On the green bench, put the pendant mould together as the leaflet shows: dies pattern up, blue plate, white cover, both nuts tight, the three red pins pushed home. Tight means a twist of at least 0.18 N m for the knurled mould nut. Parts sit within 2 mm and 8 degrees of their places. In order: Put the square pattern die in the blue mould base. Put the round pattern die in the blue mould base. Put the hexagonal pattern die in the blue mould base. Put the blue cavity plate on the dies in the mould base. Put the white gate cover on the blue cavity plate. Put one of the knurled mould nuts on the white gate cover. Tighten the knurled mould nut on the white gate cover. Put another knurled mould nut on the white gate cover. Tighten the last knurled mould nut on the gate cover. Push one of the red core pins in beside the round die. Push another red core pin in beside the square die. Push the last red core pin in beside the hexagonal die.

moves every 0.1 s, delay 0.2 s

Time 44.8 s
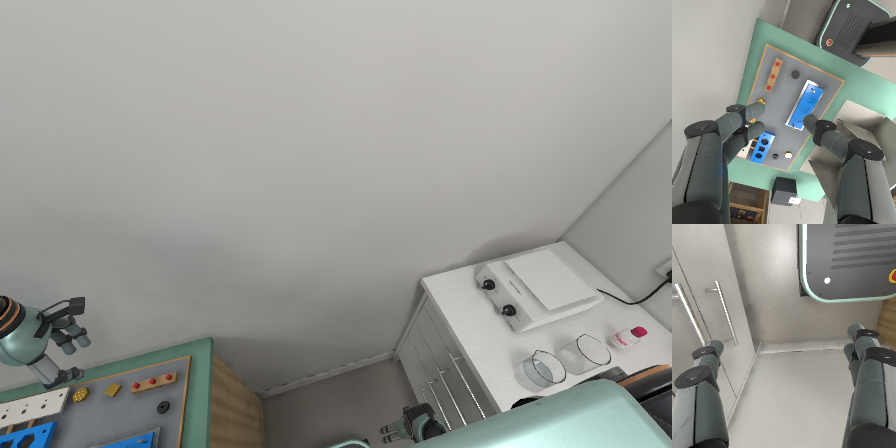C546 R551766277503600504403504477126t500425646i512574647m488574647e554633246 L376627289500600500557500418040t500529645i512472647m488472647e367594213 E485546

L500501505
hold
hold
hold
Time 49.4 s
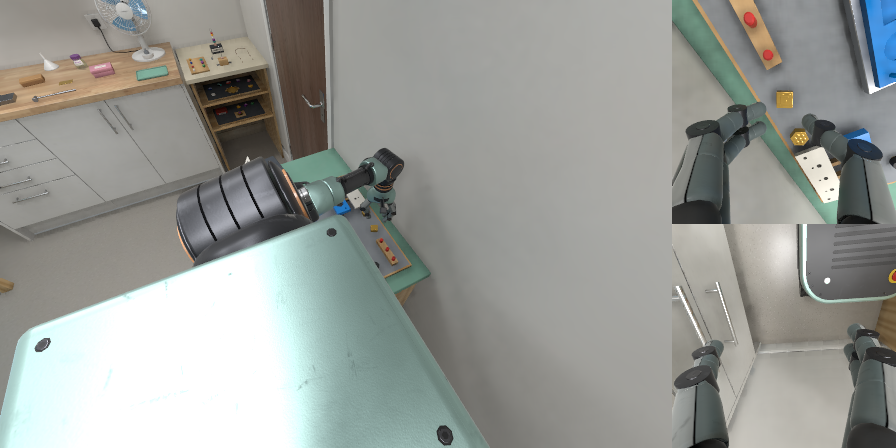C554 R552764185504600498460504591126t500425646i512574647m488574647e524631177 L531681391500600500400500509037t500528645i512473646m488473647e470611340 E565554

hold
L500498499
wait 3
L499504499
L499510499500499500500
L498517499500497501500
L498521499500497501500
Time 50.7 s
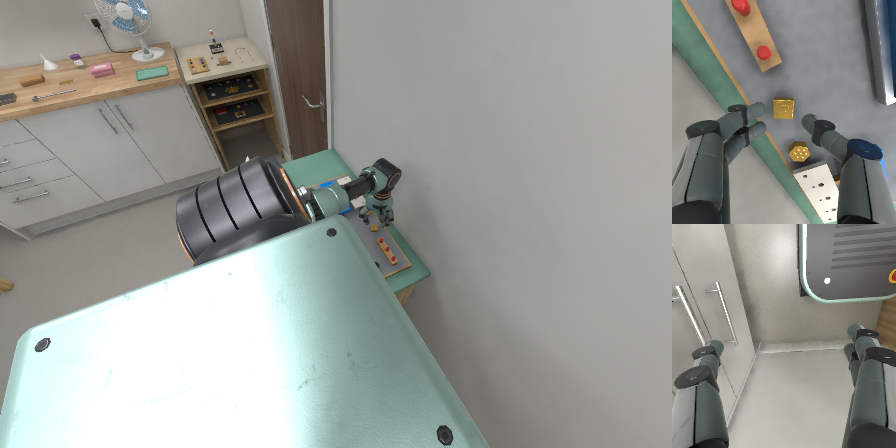C554 R552764185504600498460504591126t500425646i512574647m488574647e524631177 L530692391499600499400499505037t500528645i512473646m488473647e474613338 E565554

L499509499
L499506499
L500503499
L500501499
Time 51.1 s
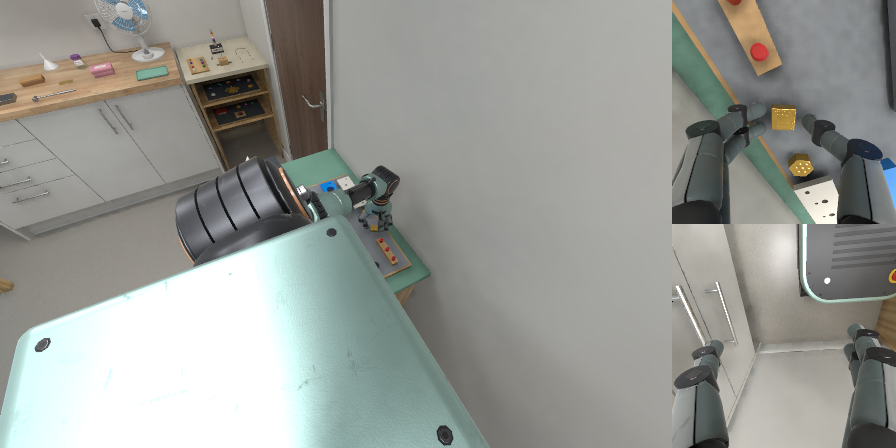C554 R552764185504600498460504591126t500425646i512574647m488574647e524631177 L530697391499600500400499504037t500528645i512473646m488473647e478614337 E565554

hold
hold
Lt500495500i500505500m500505500
hold
hold
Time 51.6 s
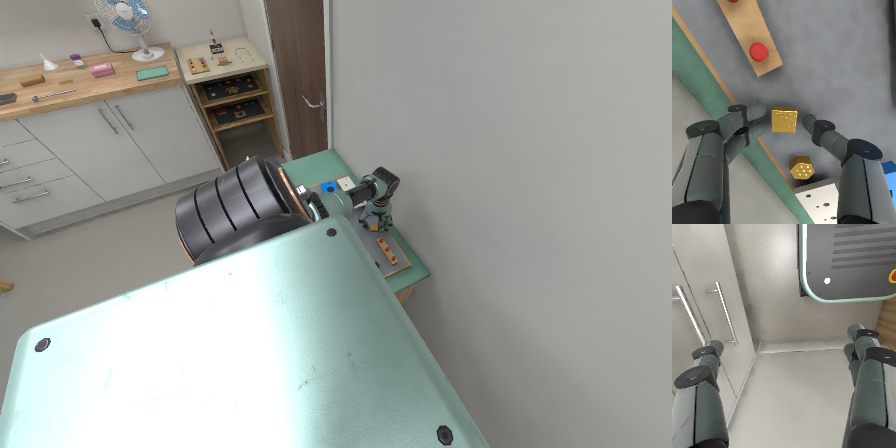C554 R552764185504600498460504591126t500425646i512574647m488574647e524631177 L531698391499600500400499504037t500528645i512474646m488474646e478614336 E565554

Lt500495500i500505500m500505500
Lt500495500i500505500m500505500
Lt500498500i500501500m500501500
Lt500494498i500505499m500505499
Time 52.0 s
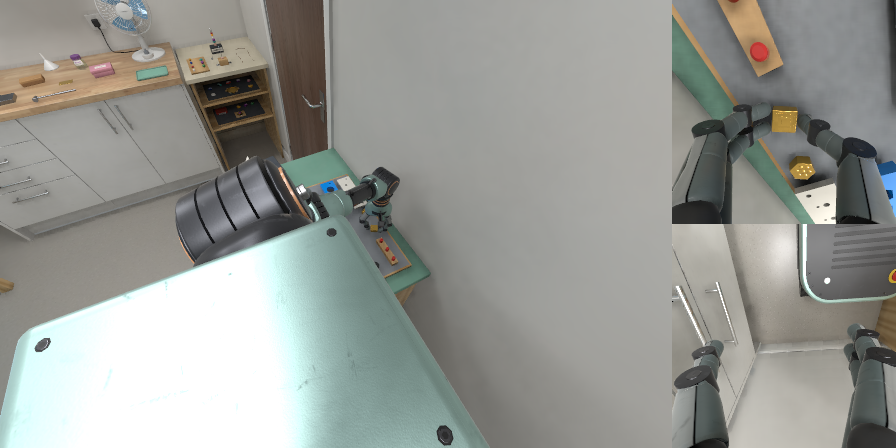C554 R552764185504600498460504591126t500425646i512574647m488574647e524631177 L531698391499600500400499504026t500522645i512479646m488479646e478614336 E565554

Lt500486494i500510496m500511496
Lt500481492i500515495m500515495
Lt500483493i500513495m500514495
Li500514495m500514495
hold
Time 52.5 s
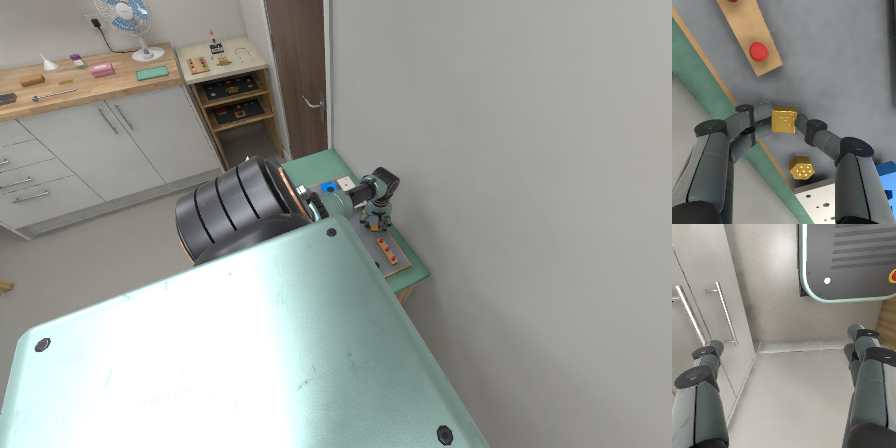C554 R552764185504600498460504591126t500425646i512574647m488574647e524631177 L530698391499600500400499504021t500519645i512481646m488481646e478614336 E565554

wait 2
L499495499
L499488499
L498475498500499500500
L495462495500496499500
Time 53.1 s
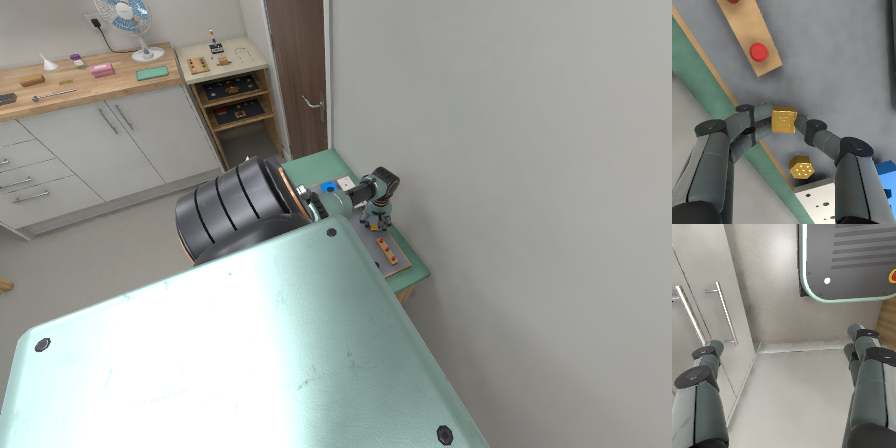C554 R552764185504600498460504591126t500425646i512574647m488574647e523631177 L530697390499600500400499504021t500519645i512481646m488481646e478614336 E565554

L486459488500491499500
L473471478499485500500
L464483469499480500500t500484494
L461493465499478500500
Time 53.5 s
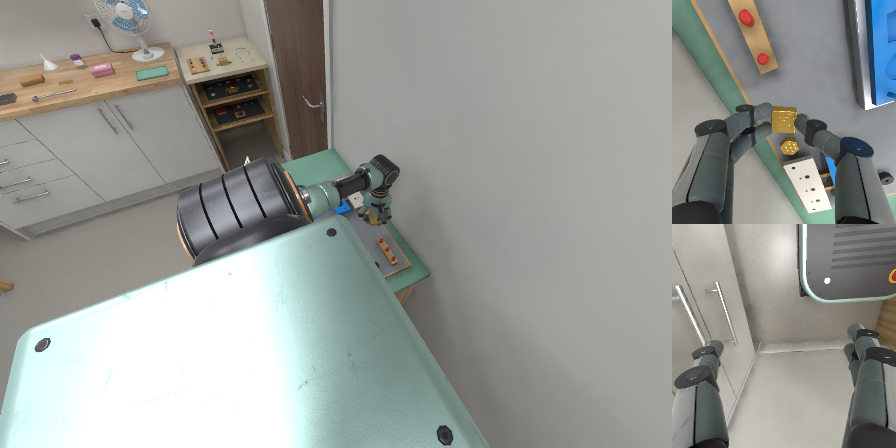C554 R552764185504600498460504591126t500425646i512574647m488574647e523631177 L527684387500600500400500495021t500519645i512481646m488481646e467612339 E565554

L461498465500479500500
L464500466500482499500
L467503469499486499500
L472508473
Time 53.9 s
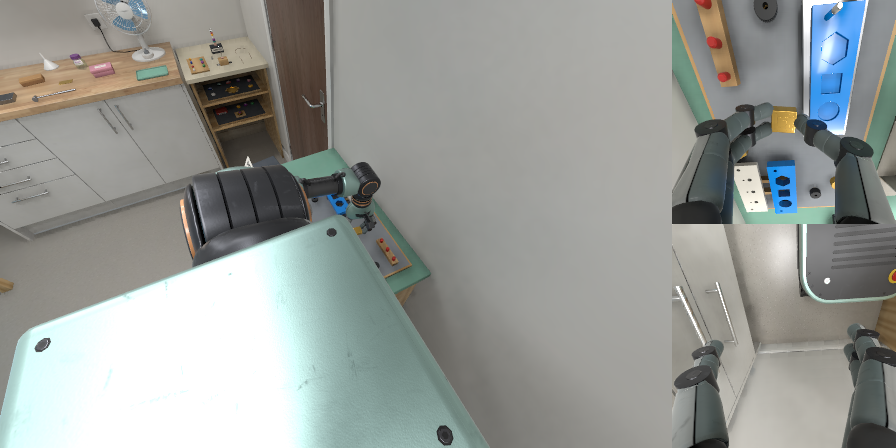C554 R553764185504600498460504591126t500425646i512574647m488574647e524631177 L511681374500600501406500466021t500519645i512481646m488481646e445604340 E565554

L480513481499497500500
L488516488
L495515495
L499512498t500485494i500513496m500513496
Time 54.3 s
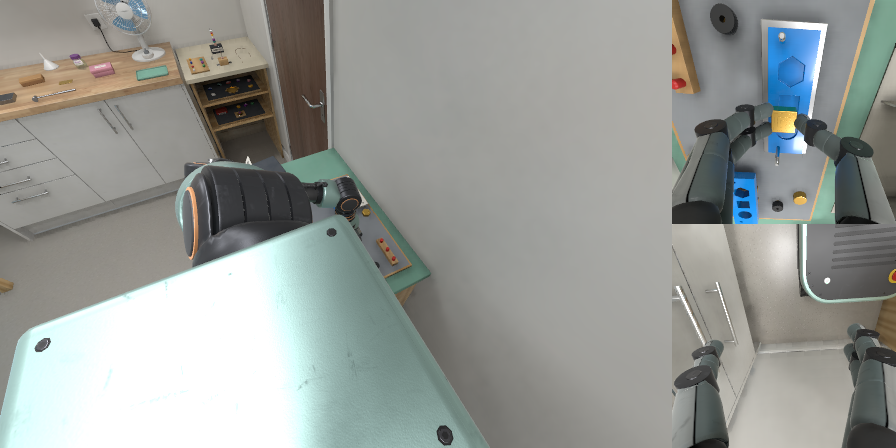C554 R553763186504600498460504591126t500425646i512574647m488574647e524631177 L501685365501600500410501457021t500519645i512481646m488481646e433594341 E565554

L500507499
hold
L499500499
hold
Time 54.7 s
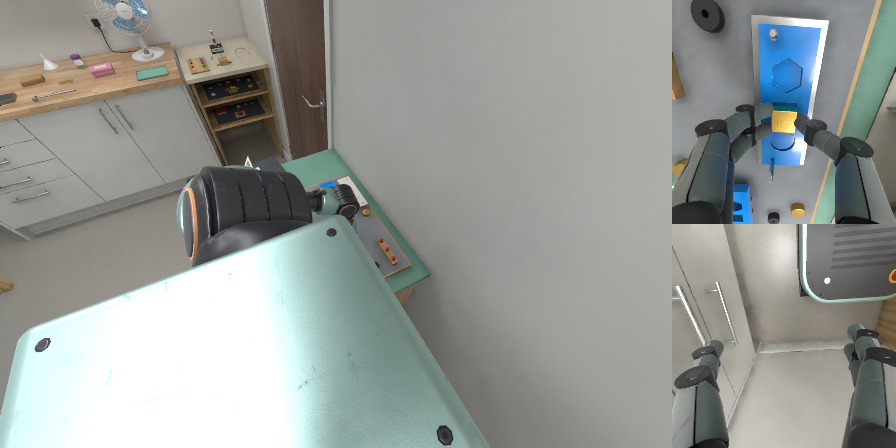C554 R553764185504600498460504591126t500425646i512574647m488574647e524631177 L500690364501600499410500457021t500519645i512481646m488481646e433599337 E565554

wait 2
L500499498
L501500498500499501500t500486495i500512496m500512496
L501501498
L500502498501499500500
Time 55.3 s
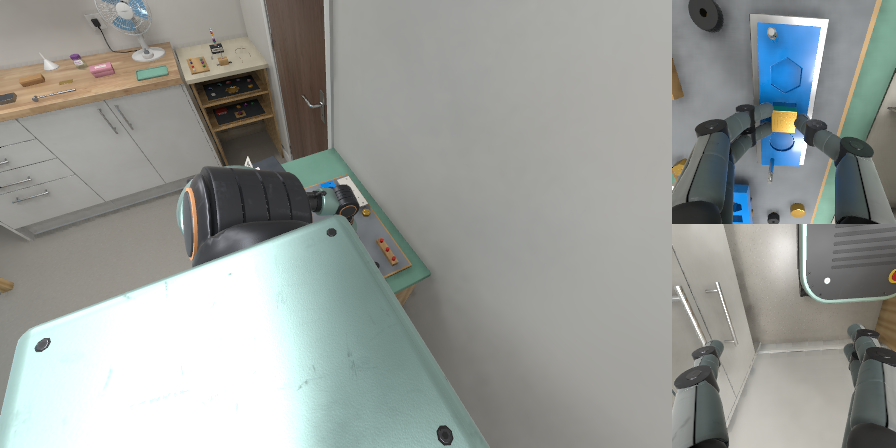C554 R553764185504600498460504591126t500425646i512574647m488574647e524631177 L500691364501600500410500457021t500519645i512481646m488481646e433599337 E565554

hold
L500501498
L500500499
hold
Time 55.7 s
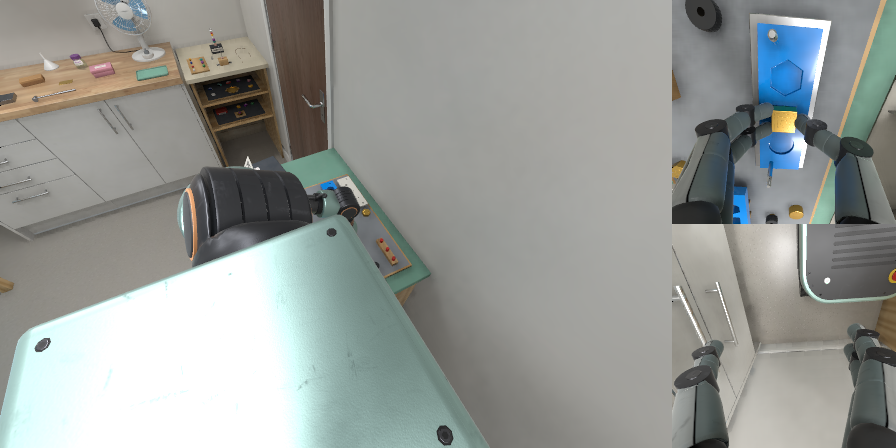C554 R553764185504600498460504591126t500425646i512574647m488574647e524631177 L500692363500600500410500456021t500519645i512481646m488481646e433601335 E565554

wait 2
Lt500490496i500508497m500509497
Lt500496499i500503499m500503499
Lt500501500i500499500m500499500
Lt500502500i500498500m500498500
Lt500503500i500497500m500497500
Lt500504500i500496500m500496500
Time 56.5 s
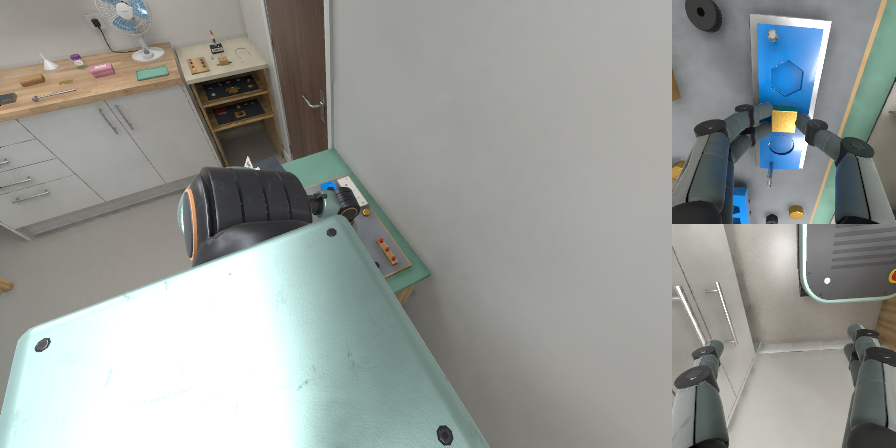C554 R553764186504600498460504591126t500425646i512574647m488574647e524631177 L501692364500600500410500456024t500521645i512480646m488480646e433601335 E565554

Lt500504500i500496500m500496500
Li500496500m500496500
Lt500503500
L500500499
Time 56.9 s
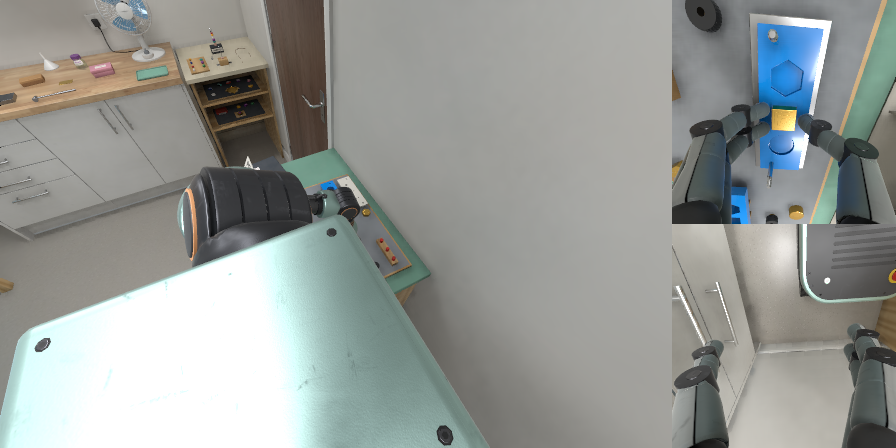C554 R553764186504600498460504591126t500425646i512574647m488574647e524631177 L501692364500600500410500456031t500524645i512477646m488477646e433601335 E565554

Lt500501500m500498500
Lt500499500
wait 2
L499492499t500503500i500495501m500496501
L498483502500499500500i500494501m500495501
L490476513500495500500i500497500m500498500
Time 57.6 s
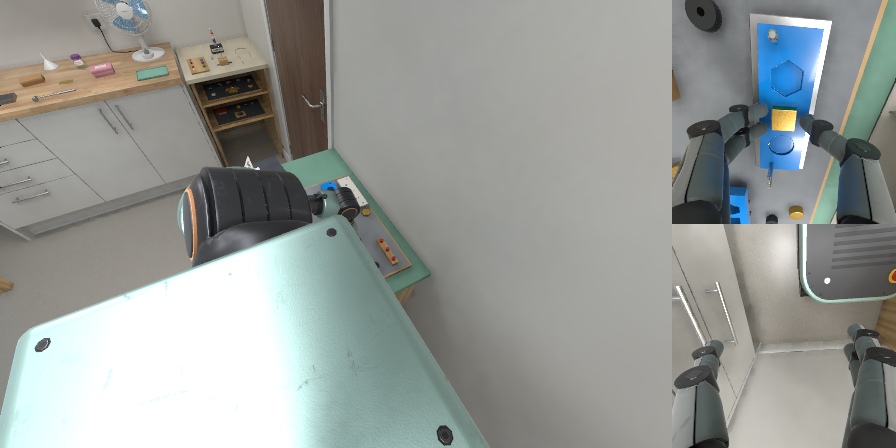C554 R553764186504600498460504591126t500425646i512574647m488574647e524631177 L501692364500600500410500456034t500525645i512475646m488474646e434601335 E565554

L481474525500490500500
L474481535499481500500i500501500m500501500
L470491541499471500500
L467497546500463500500
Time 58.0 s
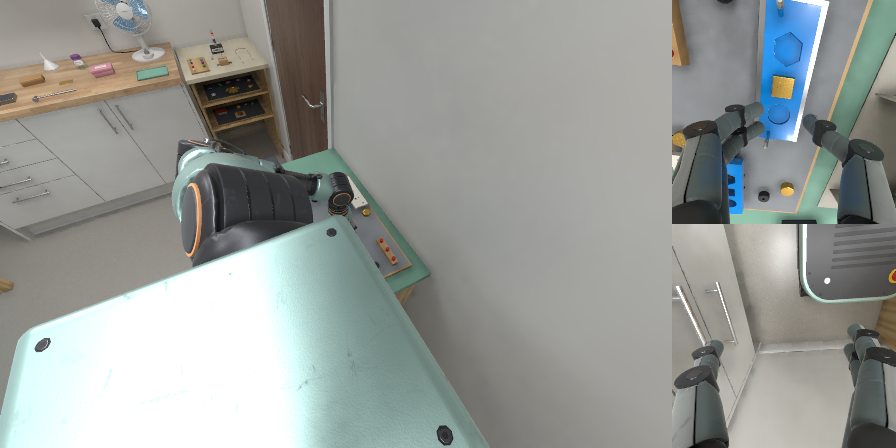C554 R553764186504600498460504591126t500425646i512574647m488574647e524631177 L495682371500600501415500447040t500529645i512471646m488471646e431586346 E565554

L467498546500460500500
L467499545500459500500
L466499545500460500500
L466500545500464500500
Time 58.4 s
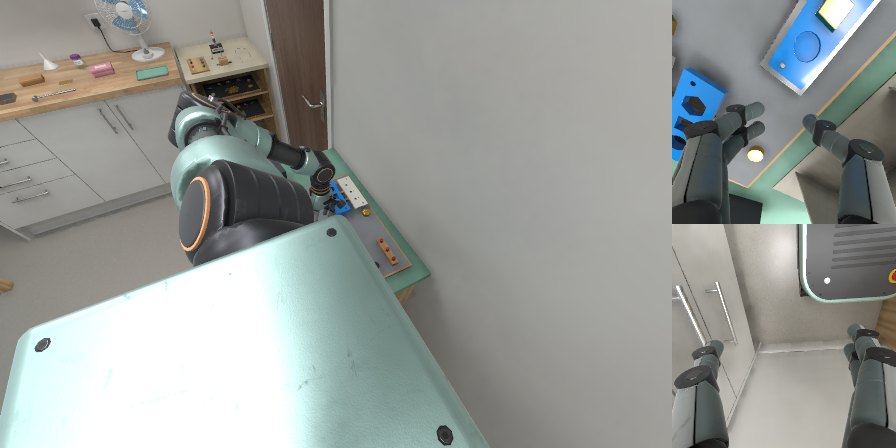C554 R553763185504600498460504591126t500425646i512574647m488574647e524631177 L482681390500600499454500411040t500529645i512472647m488472647e434569355 E565554

L466503546501469501500
L473513536501480501500
L482524522501492500500
L492527509500498500500
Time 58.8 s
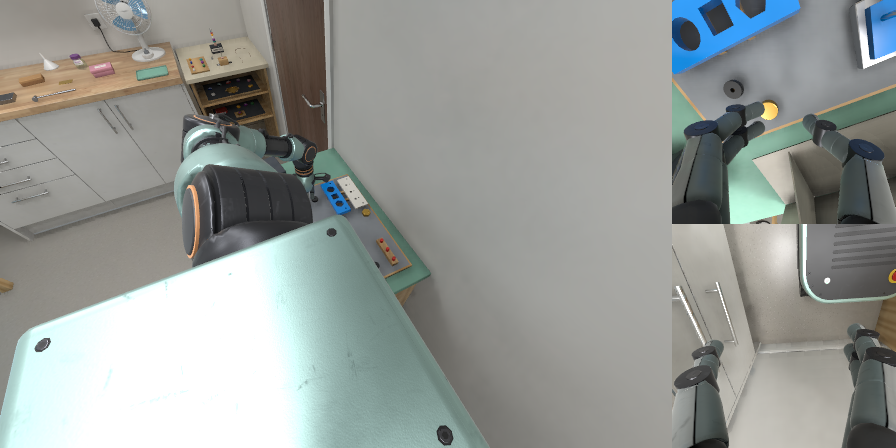C554 R553763185504600498460504591126t500425646i512574647m488574647e524631177 L468683410500600499502499400040t500529645i512472647m488472647e436578353 E565554

L498522501
L500513498
L500505499
hold
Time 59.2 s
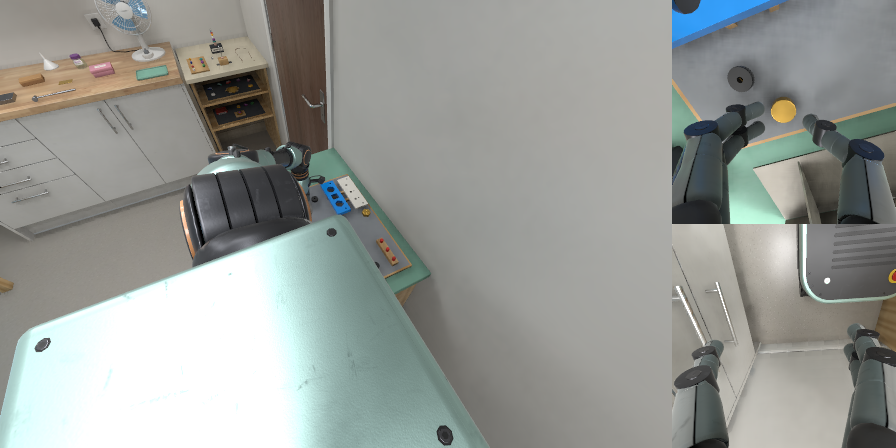C554 R553763185504600498460504591126t500425646i512574647m488574647e524631176 L465693413501600498506498400040t500529645i512472647m488472647e444593349 E565554

L500500499
hold
hold
hold
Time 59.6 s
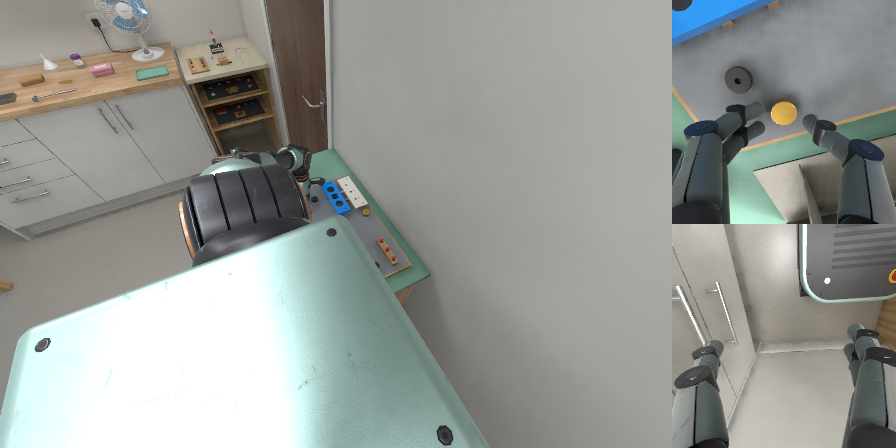C554 R553763185504600498460504591126t500425646i512574647m488574647e524631177 L465694414500600499506499400040t500529645i512472647m488472647e446594348 E565554

hold
L500502498501500500500
L500507498
L499509497
L499507498501500501500
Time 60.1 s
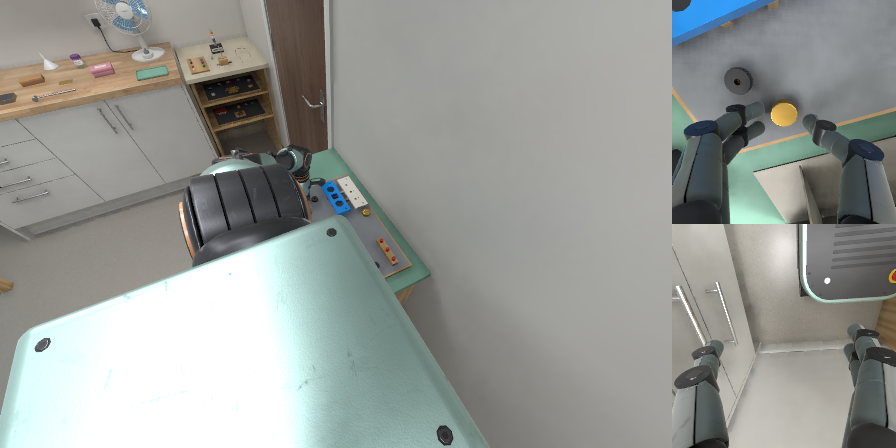C554 R553764185504600498460504591126t500425646i512574647m488574647e524631177 L465695414500600500506500400040t500529645i512472647m488472647e446595348 E565554

L500504498
hold
hold
L499499499
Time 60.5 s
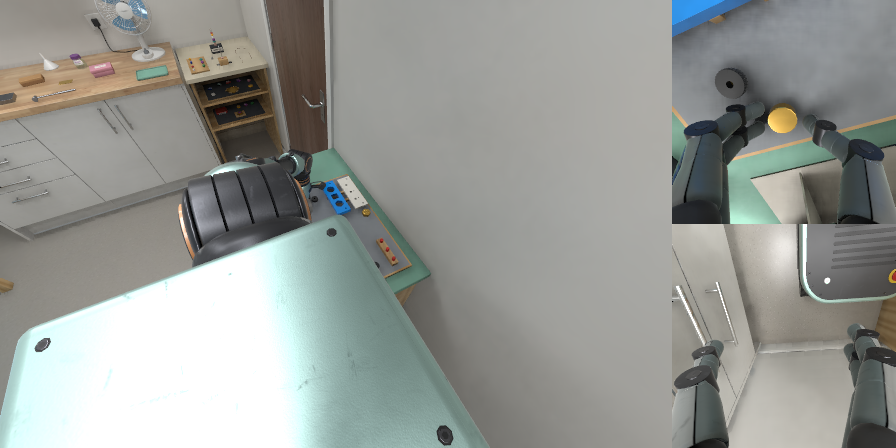C554 R553764185504600498460504591126t500425646i512574647m488574647e524631177 L465698413499600501506501400040t500529645i512472647m488472647e448597347 E565554

hold
L500499499
Lt500497500i500504500m500504500
Lt500496500i500505500m500505500
Li500505500m500505500
Lt500496500i500505500m500505500
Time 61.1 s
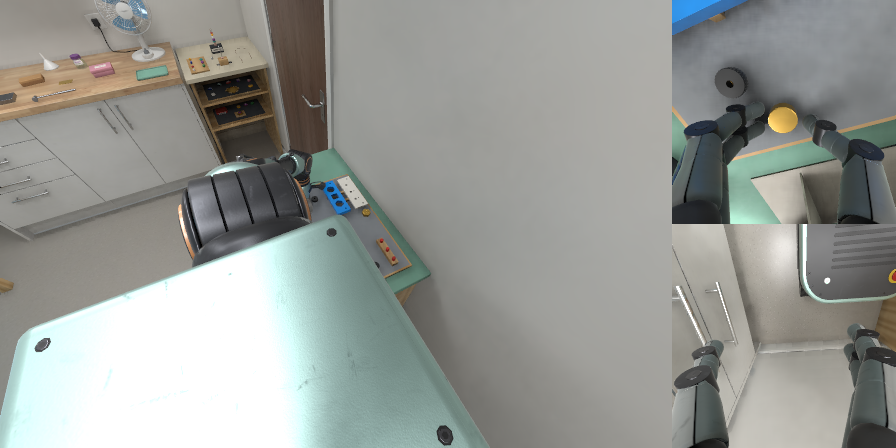C554 R553764185504600498460504591126t500425646i512574647m488574647e524631177 L465698413499600501506501400039t500528645i512472647m488472647e448597347 E565554

Lt500496500i500505500m500505500
Lt500496500i500505500m500505500
Lt500499501i500501500m500501500
Lt500493498i500506498m500506498
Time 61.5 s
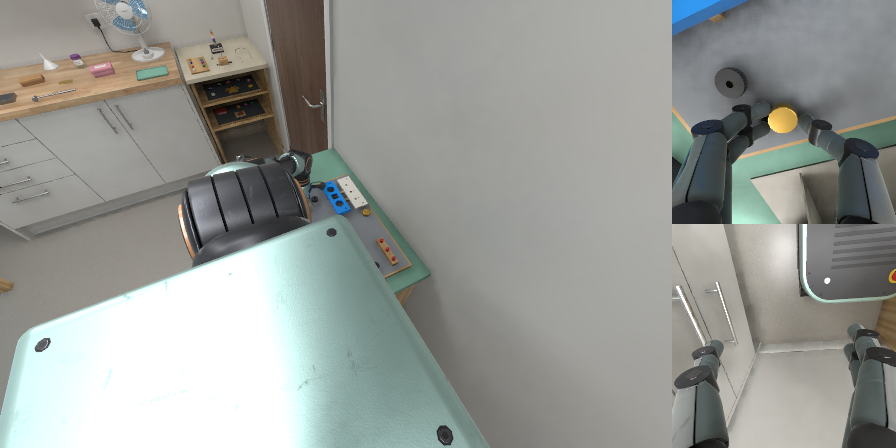C554 R553764185504600498460504591126t500425646i512574647m488574647e524631177 L465698413499600501506501400028t500523645i512478647m488478647e448597347 E565554

Lt500485494i500512496m500511496
Lt500482492i500515495m500514495
Lt500484494i500513496m500512496
Li500514496m500513496
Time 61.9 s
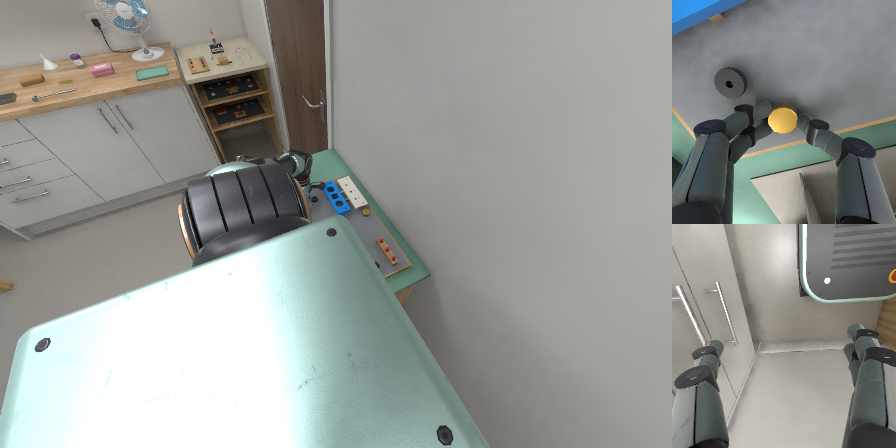C554 R553763185504600498460504591126t500425646i512574647m488574647e524631177 L465698413499600501506501400024t500521645i512480646m488481646e448597347 E565554

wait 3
Lt500486495i500512496m500511496
L500497499
L500492499t500487495m500510497
L500483498500501500500i500511496
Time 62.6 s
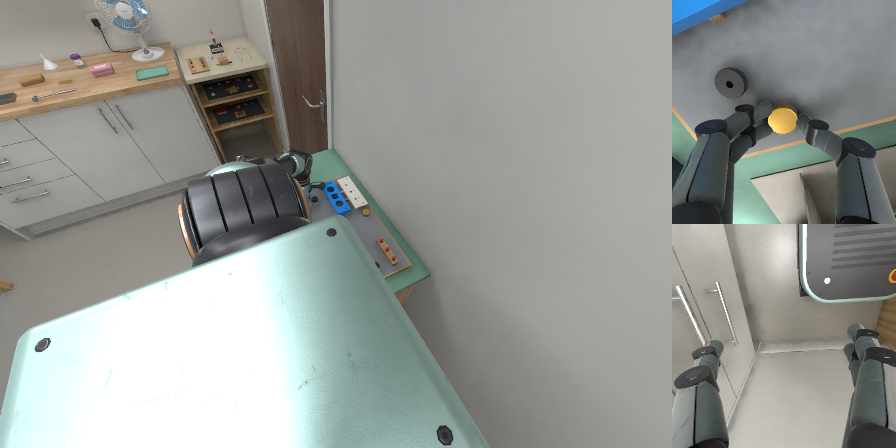C554 R553763185504600498460504591126t500425646i512574647m488574647e524631177 L465698413499600501506501400023t500521645i512480647m488481646e448597347 E565554

L500468496500503500500
L504457492500508499500
L515463479500518499500t500487496
L525477466499529500500
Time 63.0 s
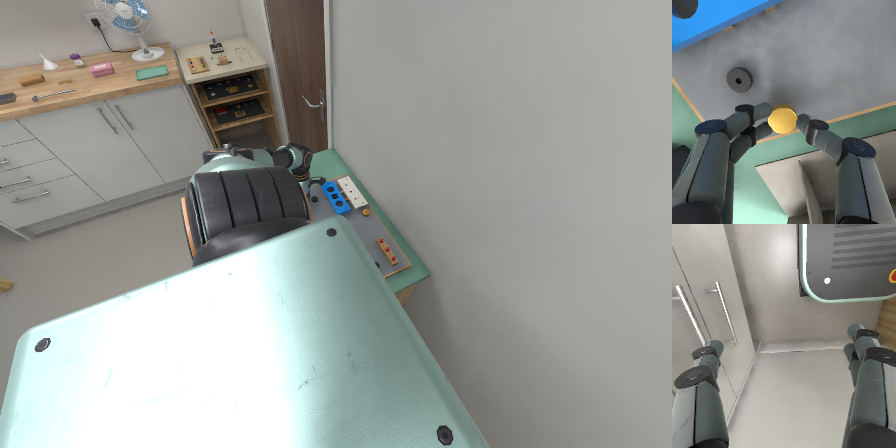C554 R553763185504600498460504591126t500425646i512574647m488574647e524631176 L465689413499600501503501400023t500521645i512480647m488481646e441591348 E565554

L530489458499537500500
L531495459499539500500
L532498457499541500500
L531499458499540499500
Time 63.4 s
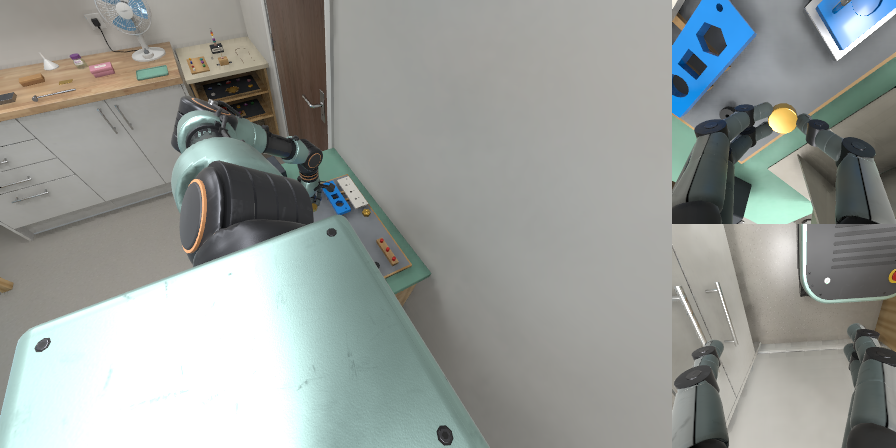C554 R553764185504600498460504591126t500425646i512574647m488574647e524631177 L475681399500600501461501408024t500521645i512480646m488481646e435571355 E565554

L528499460499533499500t500488496i500510497m500509497
L528500461499526500500
L524504467500514500500
L520510474
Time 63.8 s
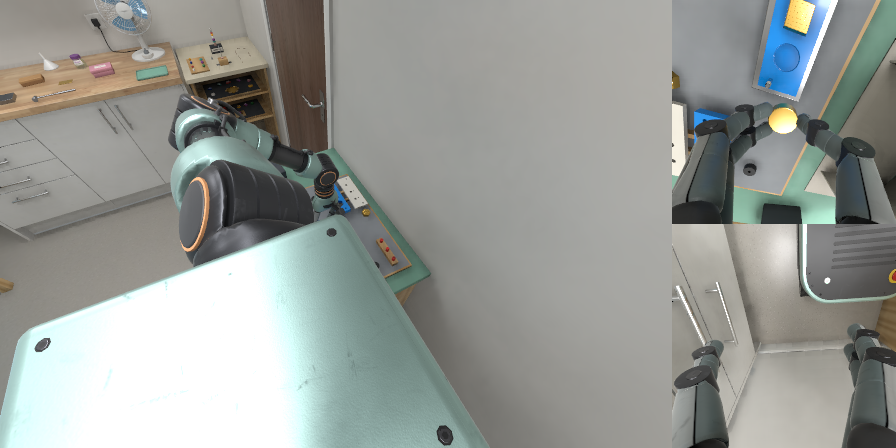C554 R553763185504600498460504591126t500425646i512574647m488574647e524631177 L488681383500600500420500440024t500521645i512480647m488481646e434570354 E565554

L513515483
L507517490
L502514495
L501509498
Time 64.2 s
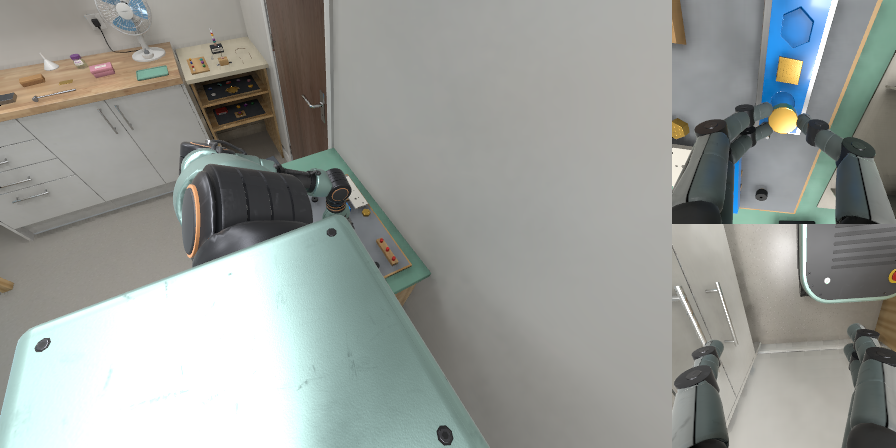C554 R553764186504600498460504591126t500425646i512574647m488574647e524631177 L495686374500600500416500446024t500521645i512480647m488481646e432587346 E565554

L499504499
L500501499
hold
L500499499
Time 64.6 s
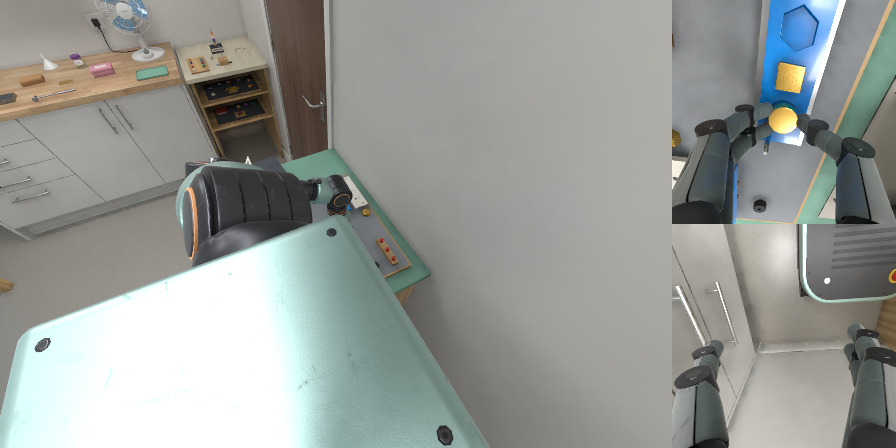C554 R553764185504600498460504591126t500425646i512574647m488574647e524631177 L496690373500600500416500446024t500521645i512480647m488481646e433594341 E565554

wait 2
L500500499m500508498
L500501499500499500500
L500502499
L500501499
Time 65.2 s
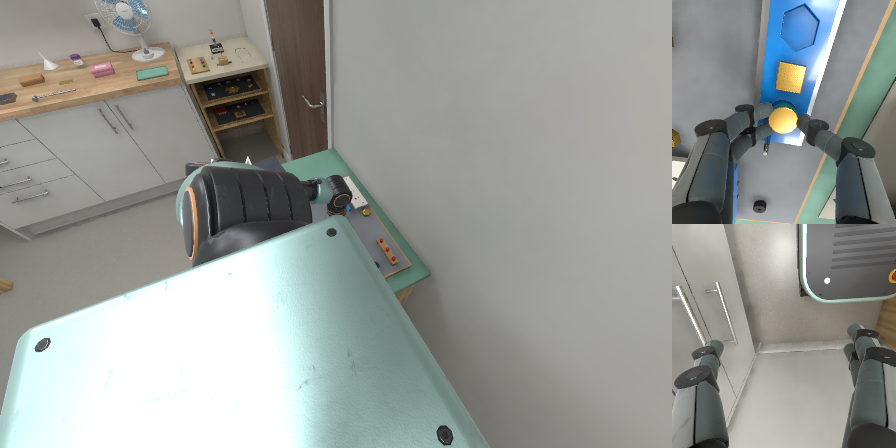C554 R553764185504600498460504591126t500425646i512574647m488574647e524631177 L496690373500600500416500446024t500521645i512480647m488481646e433595341 E565554

L500501499
L500501499
hold
hold
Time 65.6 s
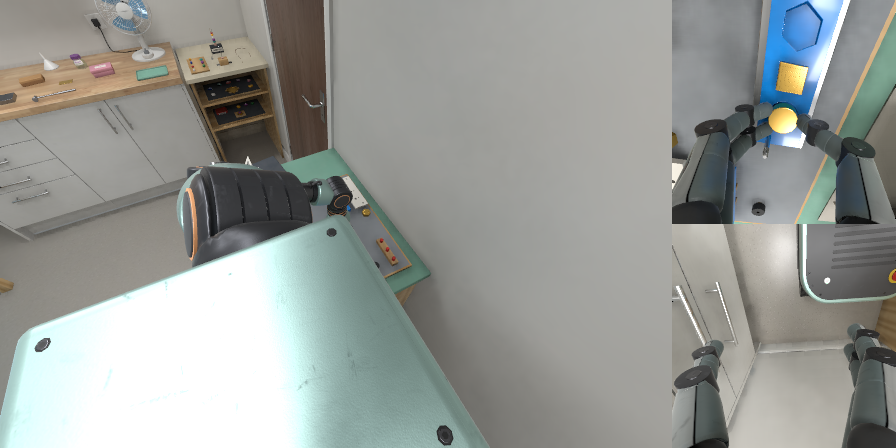C554 R553764185504600498460504591126t500425646i512574647m488574647e524631177 L496692373500600500416500445024t500521645i512480647m488481647e434596340 E565554

Lt500489496i500509497m500507498
hold
hold
L500499499
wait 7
Lt500492497i500506498m500505498
Lt500498500i500502500m500502500
Lt500501500i500499500m500499500
Lt500502500i500498500m500498500
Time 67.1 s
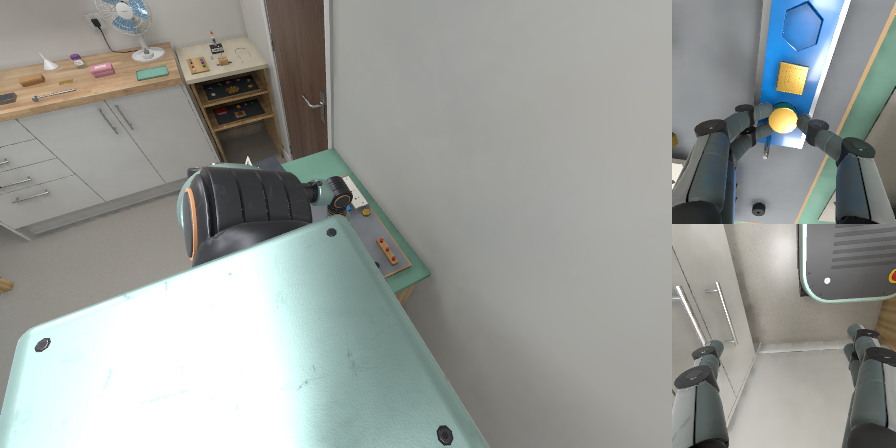C554 R553764185504600498460504591126t500425646i512574647m488574647e524631177 L496692373500600500416500446024t500521645i512480646m488481646e434596340 E565554

Lt500503500i500496500m500496500
Lt500504500i500495500m500494500
Lt500505500i500494500m500493500
Li500495500m500494500
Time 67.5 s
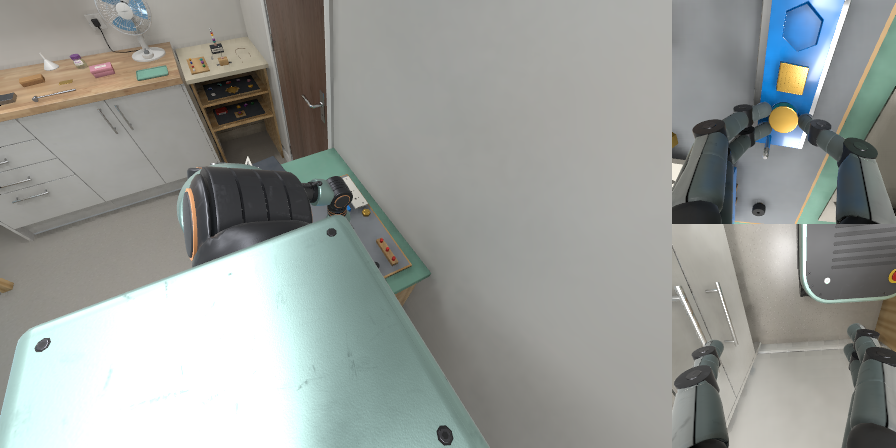C554 R553764186504600498460504591126t500425646i512574647m488574647e524631177 L496692373500600500416500446028t500524645i512478647m488479646e434596340 E565554

Lt500501500i500496500m500495500
Li500497500
hold
hold
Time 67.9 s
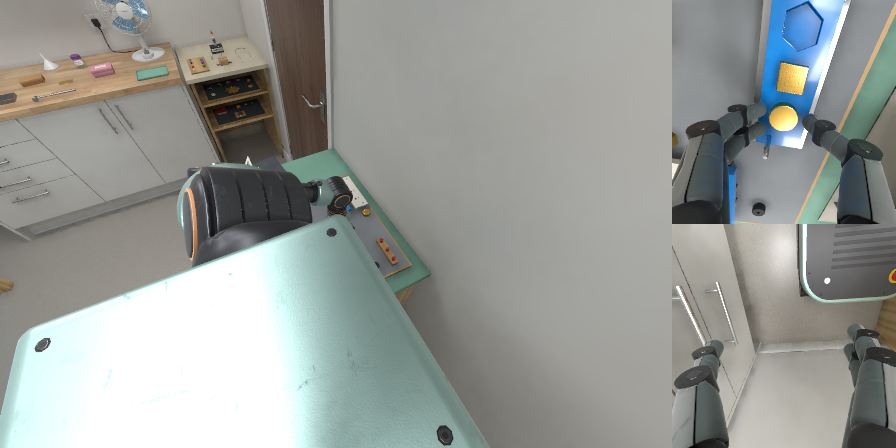C554 R553764186504600498460504591126t500425646i512574647m488574647e524631177 L496692373500600500416500446039t500528645i512473647m488472646e434596340 E565554

hold
Lm500501500
Li500501500
Li500502500
Lm500501500
L499498499t500502500i500501500m500500501
L499493499i500500501
L502487500500501500500i500499500
L509477504500509500500
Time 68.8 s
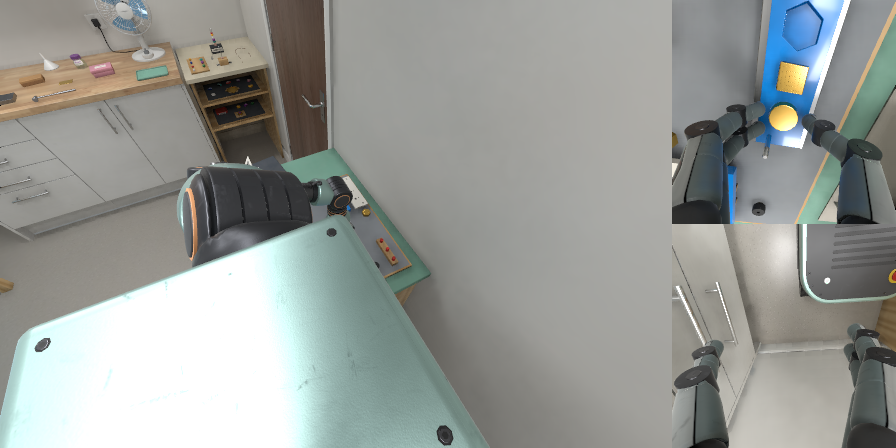C554 R553764185504600498460504591126t500425646i512574647m488574647e524631177 L496691373500600500416500446039t500528645i512472647m488472647e433596340 E565554

L517472511500518501500m500500499
L527478517500526501500
L531487520500528500500
L523495514500519500500
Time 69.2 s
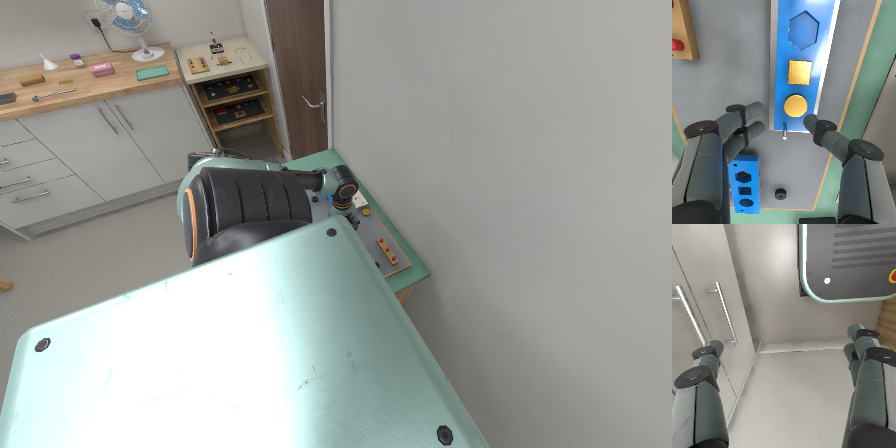C554 R553764186504600498460504591126t500425646i512574647m488574647e524631177 L501682377500600500408500461041t500529645i512472647m488472647e435591345 E565554

L512498507501509500500i500501500
L504499501
hold
hold
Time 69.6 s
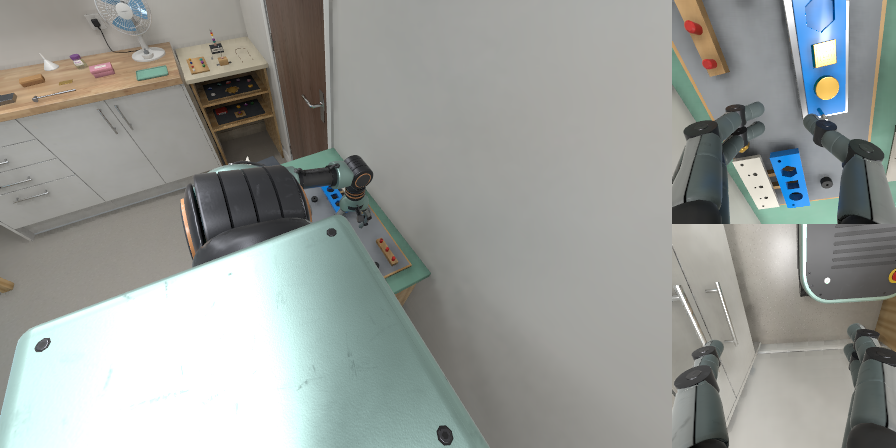C554 R552764185504600498460504591126t500425646i512574647m488574647e523631177 L509681382500600500401500484041t500529645i512472647m488472646e443599343 E565554

hold
B501500501
B509498508
B522495519
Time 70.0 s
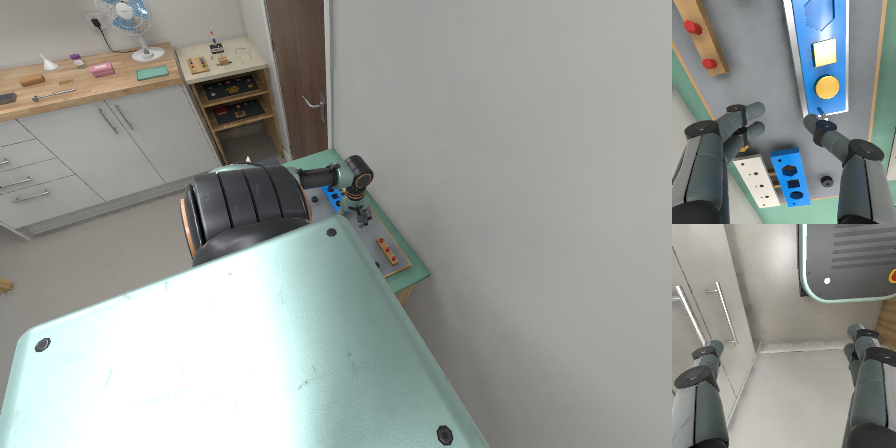C554 R553764185504600498460504591126t500425646i512574647m488574647e524631177 L509681382500600500401500484041t500529645i512472647m488472646e443600344 E565554

B537492532
B548490542
B557489549
B562488553
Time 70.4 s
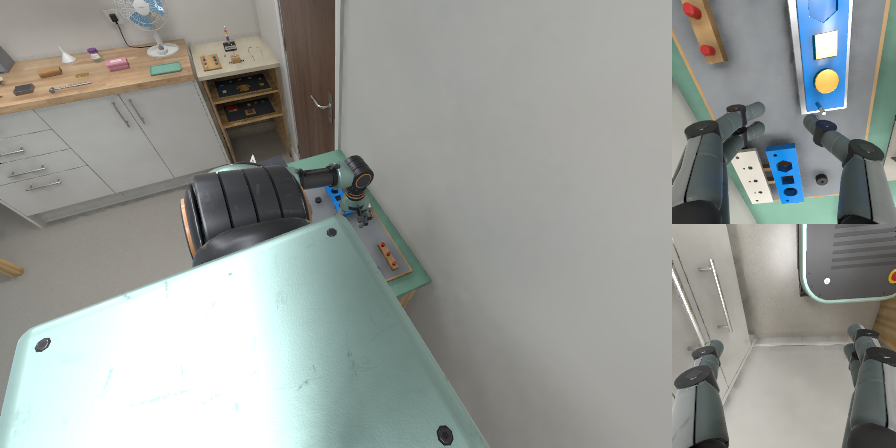C553 R554763186505600498460504591126t500425646i512574647m488574647e523631176 L510680382500600501401500484041t500529645i512472647m488472646e445600344 E565554

B561489553
B557489551
B547491543
B536493533
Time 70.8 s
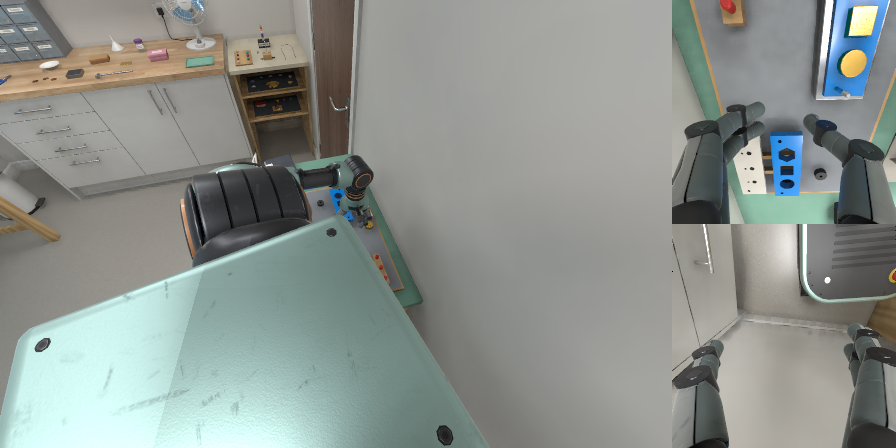C554 R552764186504600498459503591126t500425646i512574647m488574647e519631176 L508681382499600500401500484041t500529645i512472647m488472646e441599344 E565554

B523496520
hold
hold
hold
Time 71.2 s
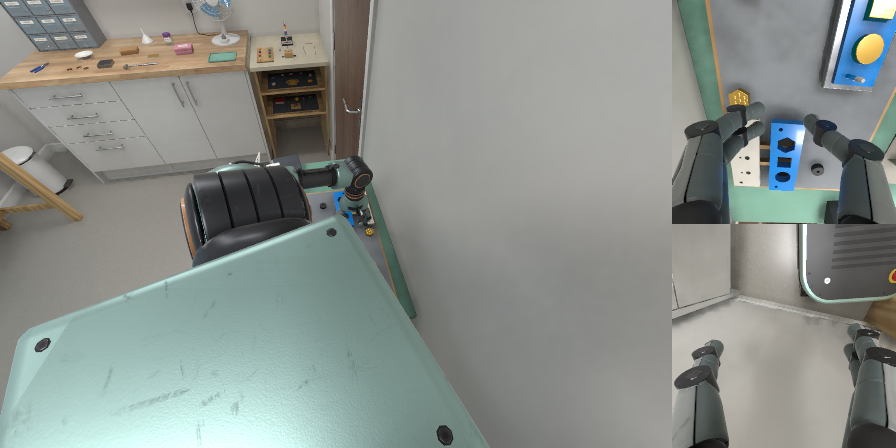C554 R551764185504600498459504591126t500425646i512574647m488574647e521631176 L508681382499600500401500483041t500529645i512472647m488472646e440599343 E565554

hold
hold
hold
hold
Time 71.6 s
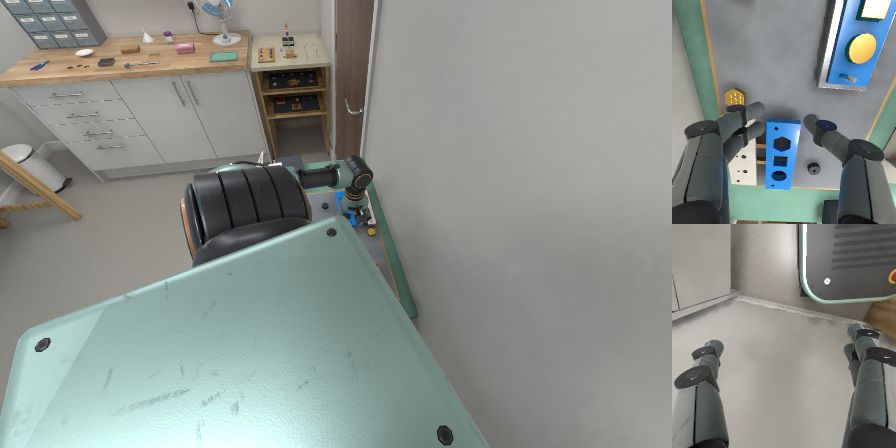C554 R553763186505600498460504591126t500425646i512574647m488574647e525631177 L509681382500600500401500484041t500529645i512472647m488472646e444599344 E565554

hold
hold
L505498500
L515499503500502500500
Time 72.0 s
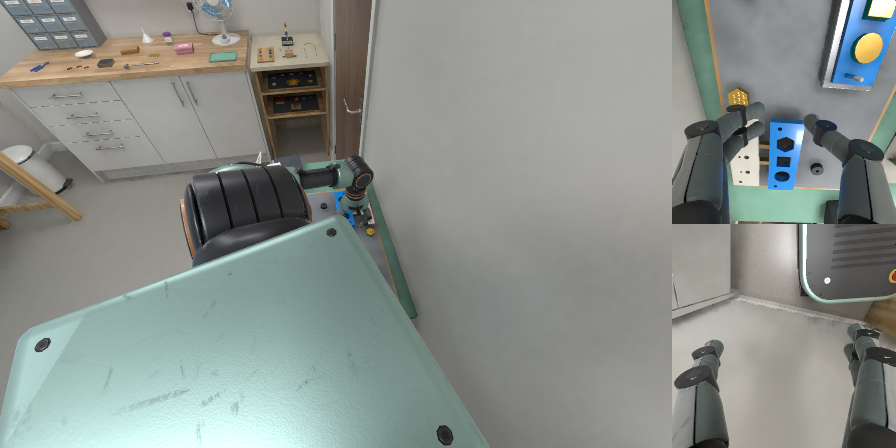C554 R552764185504600498460504591126t500425646i512574647m488574647e523631177 L509681382500600500401500484041t500529645i512472647m488472646e443599343 E565554

L531503506500510500500
L541508508500518500500
L536517506500520500500
L523524503501517500500
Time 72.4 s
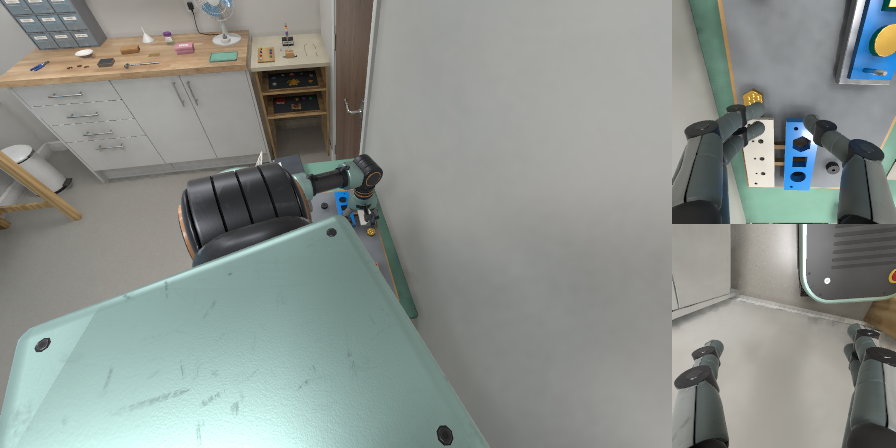C554 R553763185504600498460504591126t500425646i512574647m488574647e524631177 L518682384500600500400500493041t500529645i512472647m488472646e451605342 E565554

L509523501501509500500
L502517500501503499500
L498509499
L499504498
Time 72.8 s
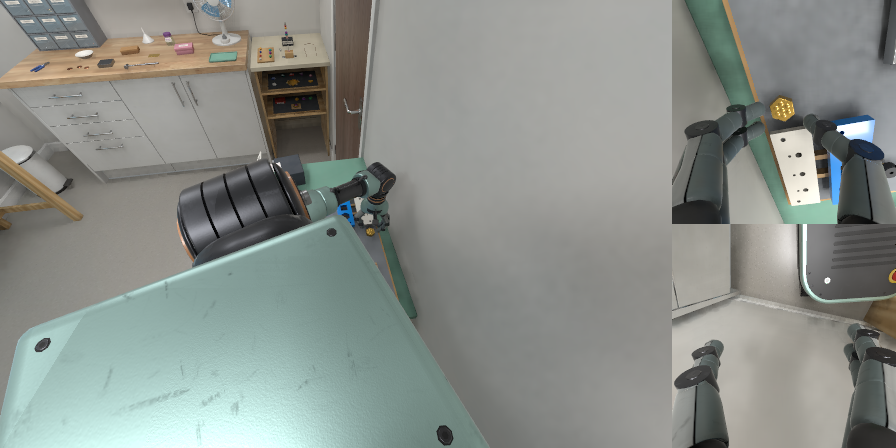C554 R552764185504600498460504591126t500425646i512574647m488574647e523631177 L526691386500600500401500512041t500529645i512472647m488472646e466614337 E565554

hold
hold
hold
hold
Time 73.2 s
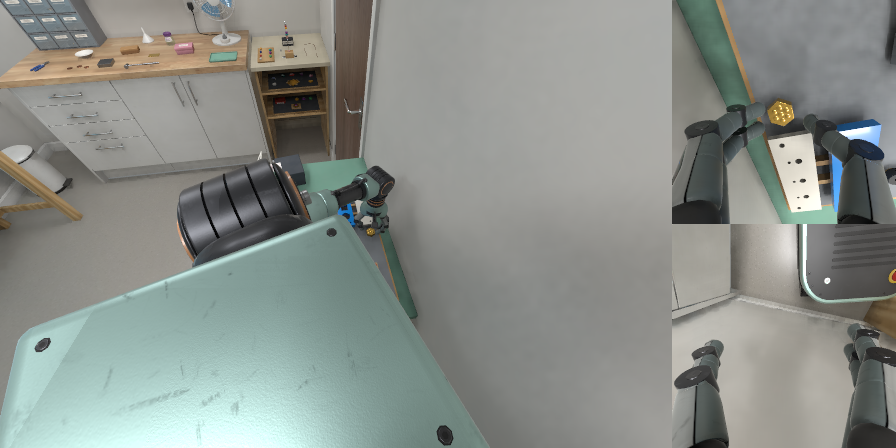C554 R552764185504600498460504591126t500425646i512574647m488574647e524631177 L526693386500600500401500512041t500529645i512472647m488472646e467614336 E565554

L499501500
L500504500500501500500
L501507499
L500509499500501501500
